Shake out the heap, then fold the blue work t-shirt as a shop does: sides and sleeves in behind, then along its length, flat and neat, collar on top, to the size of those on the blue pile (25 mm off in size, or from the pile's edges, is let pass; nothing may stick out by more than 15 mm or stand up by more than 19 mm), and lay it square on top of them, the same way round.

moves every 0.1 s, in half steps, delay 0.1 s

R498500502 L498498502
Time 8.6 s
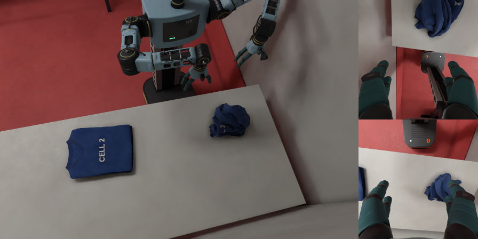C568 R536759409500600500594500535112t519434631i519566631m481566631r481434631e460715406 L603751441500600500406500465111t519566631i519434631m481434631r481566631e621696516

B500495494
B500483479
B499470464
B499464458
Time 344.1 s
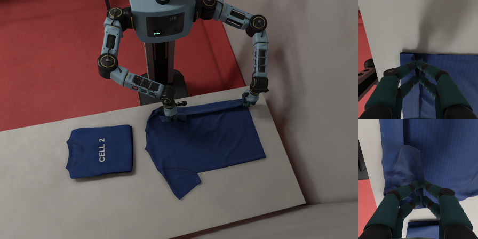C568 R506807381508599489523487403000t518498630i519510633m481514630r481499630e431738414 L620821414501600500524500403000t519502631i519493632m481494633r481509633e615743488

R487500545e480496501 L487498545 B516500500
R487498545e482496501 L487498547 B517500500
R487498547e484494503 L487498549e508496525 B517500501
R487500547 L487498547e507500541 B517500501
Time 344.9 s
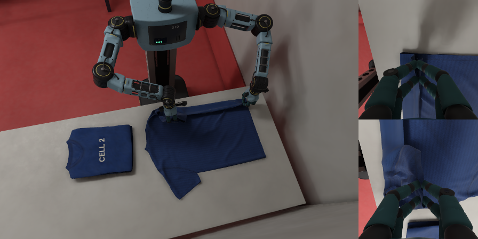C568 R506807381508599489523487404000t518498630i519510633m481514630r481499630e427736400 L620821415500600500524500403000t519502631i519493632m481494633r481509633e622742488

R487500549 L487498549 B517500500
R487500549 L487498549 B517500500
R487500549 L487498549 B517500500
R487498549 L487498547 B518500500
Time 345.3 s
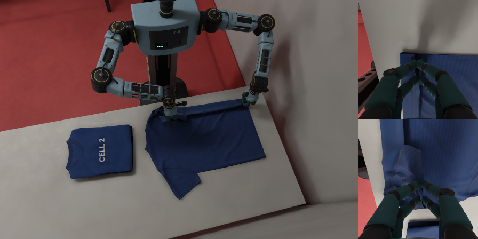C568 R506807381508599489523488403000t518498630i519510633m481514630r481499630e427736393 L620821415500600500524500403000t519502631i519493632m481494633r481509633e624741487

R487500547 L487498547 B517500500
R487500547 L487498547 B517500500
R487498547e496492502 L487498547 B517500500
R487498547 L487498547 B516500500
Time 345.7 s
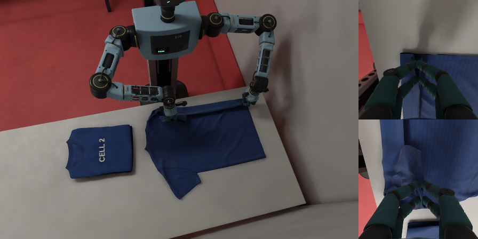C568 R506807381508599489523488403000t518498630i519510633m481514630r481499630e426736387 L620821415500600500524500403000t519502631i519493632m481494633r481509633e625740487

R487500545 L487500545 B516500500
R485500545 L487498545 B516500500
R487500543 L487498543 B515500500
R487500541 L489498541 B514500500
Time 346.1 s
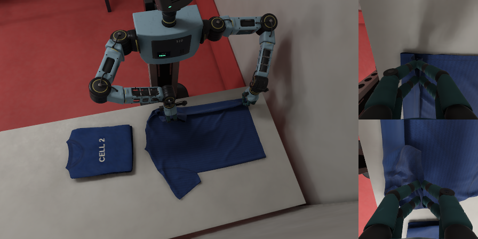C568 R506807381508599489523487404000t518498630i519510633m481514630r481499630e427735380 L620821415500600500524500403000t519502631i519493632m481494633r481509633e626739487

R489498541 L489498541 B514500500
R489498541 L489498539 B514500500
R490500537 L490498537 B514500500
R490500535 L490498535 B513500500
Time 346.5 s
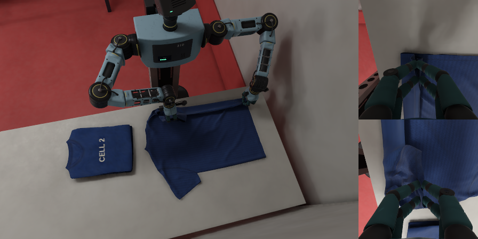C568 R506807382508599489523488403000t518498630i519510633m481514630r481499630e428735374 L620821416500600500524500403000t519502631i519493632m481494633r481509633e626738487

R490500533 L490498535 B512500500
R490498535 L490498535e492498530 B511500500
R490498533 L490498533e492500528 B511500500
R490500531 L490500529e492500526 B510500500
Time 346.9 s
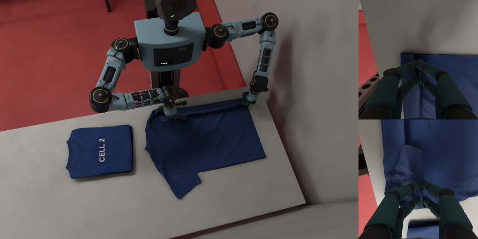C568 R506807382508599489523488403000t518498630i519510633m481514630r481499630e429735369 L620821416500600500524500403000t519502631i519493632m481494633r481509633e626737487

R492500528 L492500528e490500523 B510500500
R492500526 L492498526 B509500500
R492500524 L492498524 B508500500
R493498522 L493498522 B507500500
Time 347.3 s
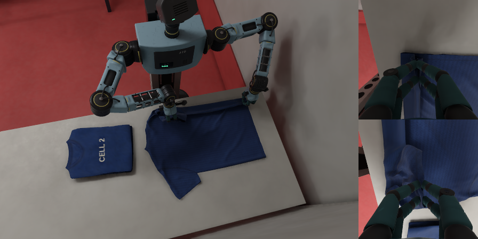C568 R505807382508599489523488403000t518498630i519510633m481514630r481499630e430736365 L620821416500600500524500403000t519502631i519493632m481494633r481509633e625737487

R493498520 L493498520 B506500500
R493500518e506494500 L495500518 B506500500
R495500516 L495500516e495498512 B505500500
R495500512 L495498514 B504500500
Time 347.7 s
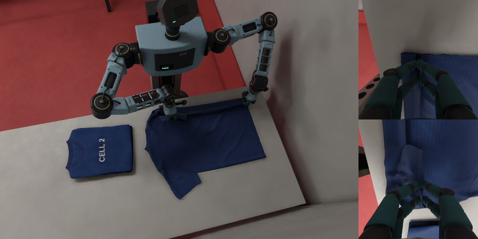C568 R505807382508599489523488403000t518498630i519510633m481514630r481499630e431736362 L620821416500600500524500403000t519502631i519493632m481494633r481509633e624737487

R495498512 L495498512 B503500500
hold
L496498506 B501500500
R498500506
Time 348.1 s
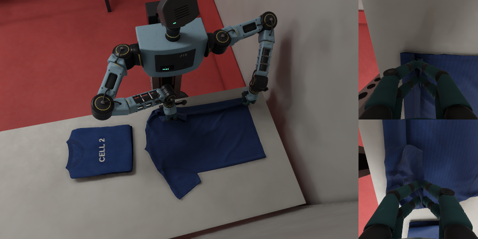C568 R505807383508599489523488403000t518498630i519510633m481514630r481499630e432734361 L620821417500600500524500403000t519502631i519493632m481494633r481509633e624736487

R498500504 L498498504
hold
hold
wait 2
R501502488 L498500494
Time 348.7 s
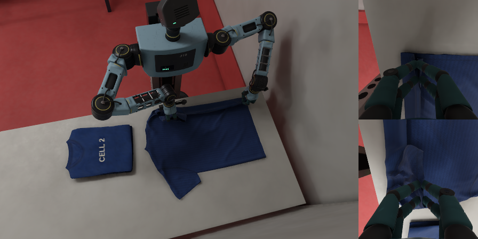C568 R505807383508599489523488403000t518498630i519510633m481514630r481499630e432734360 L619821417500600500524500403000t519502631i519493632m481494633r481509633e624736487

R502506474 L501502488
R504508464 L501504482
R505510460 L501504480
R505510460 L501506480
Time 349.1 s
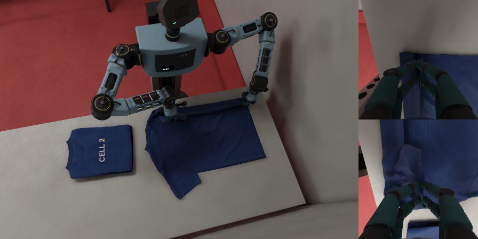C568 R506808380508599490523488403000t518498630i519510633m481514630r481499630e432735361 L620822415500600501524500403000t519502631i519493632m481494633r481509633e625736485

R505512460 L501506482
R504514462 L503506482
R504518464 L501506482
R504520466 L503508482
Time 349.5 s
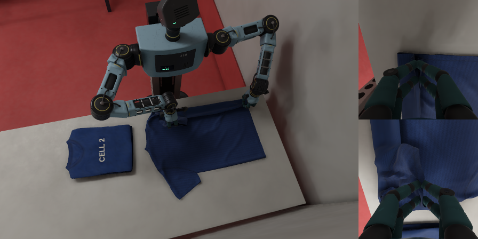C568 R507810374508599490523488403000t518498630i519510633m481514630r481499630e431736361 L620823412500600501524501403000t519502631i519493632m481494633r481509633e626737482

R504522466 L503508484
R504526468 L501510484
R504528468 L501510484
R504532470 L501512482
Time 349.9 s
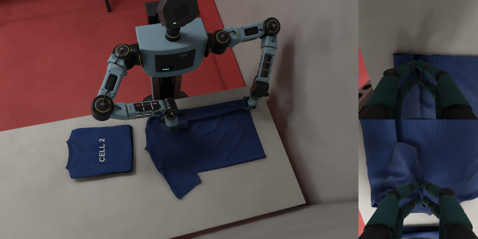C568 R508813368508599490523488403000t518498630i519510633m481514630r481499630e431738361 L621824409500600501524501403000t519502631i519493632m481494633r481509633e628738479

R504536470e508514499 L501514482
R504540470e512514499 L501514482e510506477
R504542472e510516499 L501514484
R501532480e508512499 L501510490e505508484
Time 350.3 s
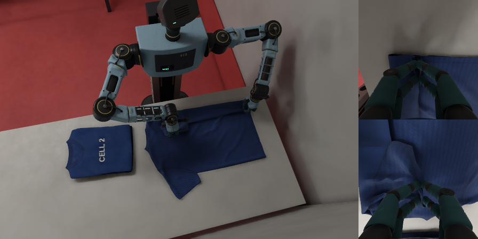C568 R509819363508599490523488403000t518498630i519510633m481514630r481499630e433740360 L622827406500600501524501403000t519502631i519493632m481494633r481509633e629738475

hold
L498502500
hold
hold
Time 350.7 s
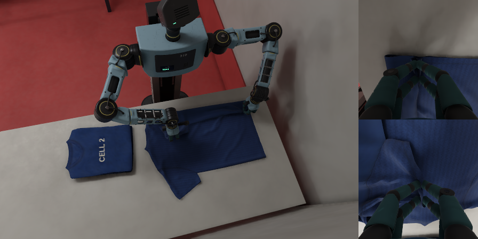C568 R510823360508599490523488403000t518498630i519510633m481514630r481499630e434742360 L622828405500600501524501403000t519502631i519493632m481494633r481509633e629739473

hold
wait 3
R502502494500492500500 L498500500
R509506491500482500500 L498502498
R513510485500476500500 L498504498
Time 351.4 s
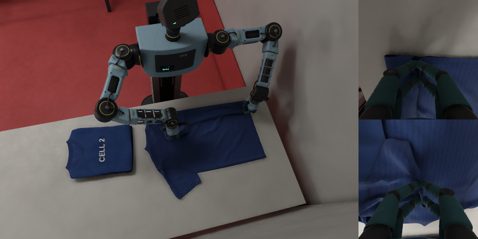C568 R510823360508599490524488404000t518498630i519510633m481514630r481499630e434742360 L622828405500600500524500403000t519502631i519493632m481494633r481509633e629739473

R517512485500472500500 L498504498
R517512483500472500500 L498504498
R517512485500472500500 L498504498
R515510485498472498500 L498504498
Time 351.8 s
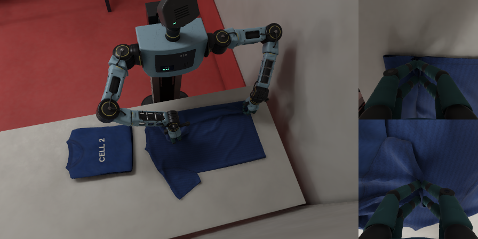C568 R512825358509599491537488408000t518498630i519510633m481514630r481498630e436742360 L622829404500600500524500403000t519502631i519493632m481494633r481509633e630739472

R515510485498472498500 L500504498
R509506489
R504504494500488500500 L498500500
hold
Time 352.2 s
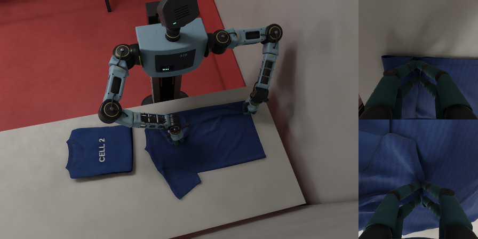C568 R515827355511599492550488414000t518498630i519510633m481514630r481498630e438743359 L622830404500600501524500403000t519502631i519493632m481494633r481509633e630740471

hold
hold
hold
R498506504 L498500502
R495512508 L498502500
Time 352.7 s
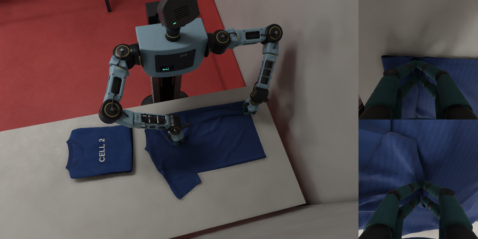C568 R515827355511599492552488415000t518498630i519510633m481514630r481498630e438744359 L622830404500600500524500403000t519502631i519493632m481494633r481509633e630740471

R493516512 L500504500
R493518514 L500504500
hold
L498502502
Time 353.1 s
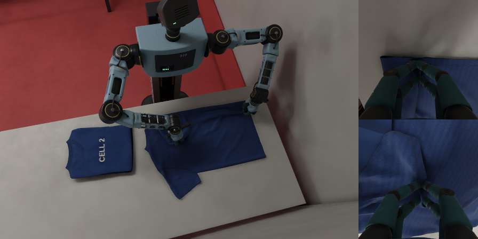C568 R515830356511599493552488415000t518498630i519510633m481514630r481498630e438745360 L622831403500600500524500403000t519502631i519493632m481494633r481509633e630740471

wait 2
R498500502
hold
Rt501522486i500461472m500467480r500532475 Lt499475484i500538472r500461472
Rt501513491i500471481m500475487r500521484 Lt499485490i500527482m500528481r500471481
Rt500495499i500493494m500493497r500499497 Lt500504497i500505494m500504493r500494493
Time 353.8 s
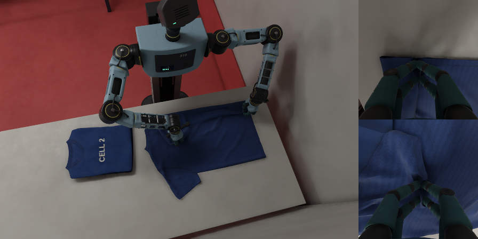C568 R515830357511599492552488415000t518498630i519510633m481514630r481498630e438745360 L622831404500600500524500403000t519502631i519493632m481494633r481509633e630740470

Rt500481501i500510498m500506501r500482501 Lt500517499i500488498m500487498r500511498
Rt500481502i500513499m500510502r500480501 Lt500516501i500484500m500484499r500514499
Rt500483501i500514500m500511502r500481501 Lt500514501m500483500r500515500
Rt500494500i500507500m500506501r500491500 Lt500507501i500492501m500492501r500507501
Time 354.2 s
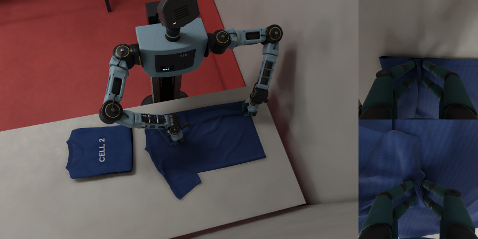C568 R515830357511599492552488415021t518481631i519518631m481519631r481483631e438745360 L622831404500600500524500403018t519517631i519483631m481482631r481518631e630740470

Ri500502500m500502500r500498500
Rt500501500 Li500499500m500501500
Rt500502499i500496499m500495498r500504499 Lm500501500
Rt500506498i500490497m500489496r500510497
Rt500509498i500486496m500485496r500514496
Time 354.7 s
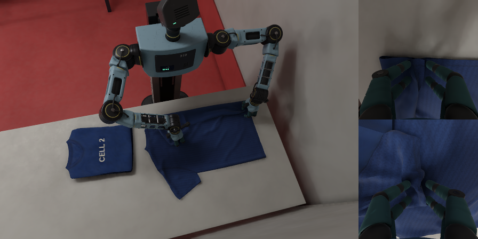C568 R515830357511599492552488415026t518478630i519521630m481520630r481479630e438745360 L622831404500600500524500403028t519522631i519478631m481478631r481523631e630740470

Rt500506499i500490497m500490497r500510497
Ri500496500m500496500r500504500
Rt500493502i500511503m500512503r500489503
Rm500513504
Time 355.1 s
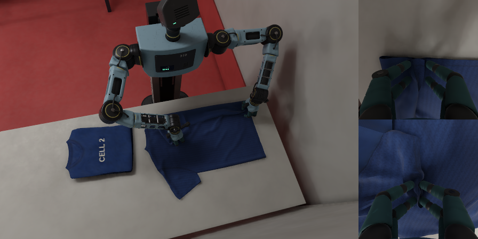C568 R515830357511599492552488415009t518485629i519510628m481510628r481489628e438745360 L622831404500600500524500403028t519522631i519478631m481478631r481523631e630740470

hold
hold
Ri500502501
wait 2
R501486490 L501486492
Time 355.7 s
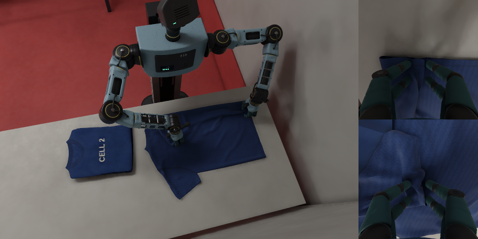C568 R515830357511599492552488415028t518478631i519522631m481522631r481478631e438745360 L622831404500600500524500403028t519522631i519478631m481478631r481523631e630740470

R501474480 L503474480
R504462470e498476498 L504462472
R504456466e498474498 L504456470
R506450468e500472498 L504450470
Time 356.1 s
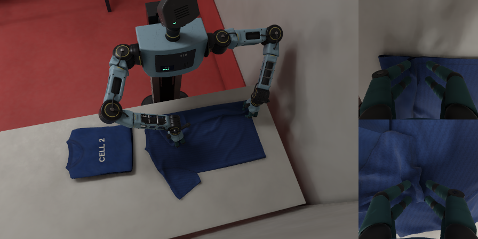C568 R515827354511599492552488415028t518478631i519522631m481522631r481478631e438744359 L623828401500600500524500403028t519522631i519478631m481478631r481523631e630740470

R506448470 L504448472
R504446474 L504448474
R502448476 L504446476
R499450480 L501446478
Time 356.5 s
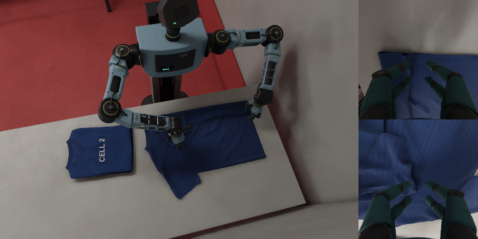C568 R516820349511599493552488415028t518478631i519522631m481522631r481478631e438740359 L624820396500600500524500403028t519522631i519478631m481478631r481523631e631739468

R497452482 L501446480
R497452484 L501446480
R497454486 L501450482
R497466490 L499462486
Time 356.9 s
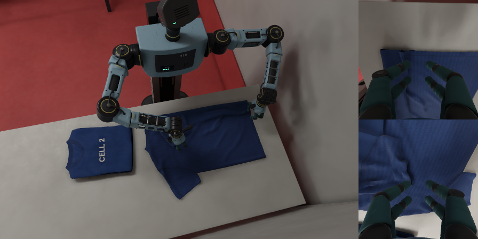C568 R516812346511599493552488415028t518478631i519522631m481522631r481478631e437737359 L624812393500600500524500403028t519522631i519478631m481478631r481523631e631739467

R498480496
L498490498
hold
hold
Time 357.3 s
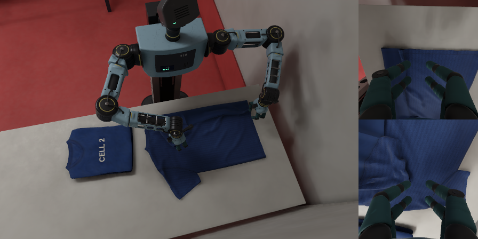C568 R516808344511599492552488415028t518478631i519522631m481522631r481478631e437735359 L625808391500600500524500403028t519522631i519478631m481478631r481523631e631738466

hold
R498490500t500489500i500511500m500511500r500489500 L495510518t500495500i500505500m500505500r500494500
R498480498 L492522534
R498470496 L491530548t500494500i500505500m500505500r500494500
R500468498 L491532554t500494500i500505500m500505500r500494500
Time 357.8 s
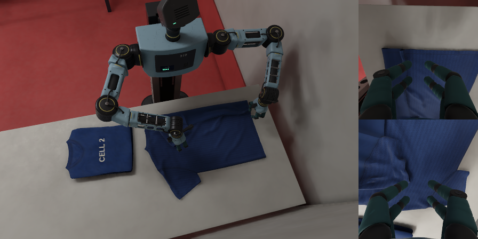C568 R516807344511599492552488415042t518470631i519529631m481529631r481472631e436735360 L624809393500600500524500403021t519519631i519481631m481481631r481519631e631738468

R500466496e500478502 L491534554t500495500i500505500m500505500r500494500
R500468496e500478502 L491536554t500494500i500505500m500505500r500494500
R500468496e500480502 L491536552t500494500i500505500m500505500r500494500
R498468496e498484502 L491536552t500494500i500505500m500505500r500494500
